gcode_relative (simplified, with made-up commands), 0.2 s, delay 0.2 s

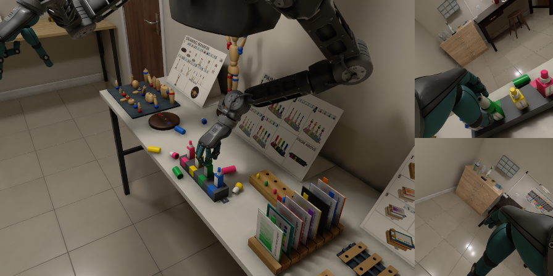R 511 -141 1302, 0 0 -100, 100 0 0, 96, tips 15 -12 123, 23 106 124, 6 106 125, -10 40 66. L 69 51 917, -1 0 -100, -99 10 0, 34, tips 15 -22 125, 24 -71 125, 7 -72 125, -10 -40 66. Base. Camera 683 706 1585, -57 -62 -54, -74 67 1

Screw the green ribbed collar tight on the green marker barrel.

T2 G91 G1 X-0.3 Y0.0 Z0.3 A-0.1 B-0.1 C16.4 S33.9
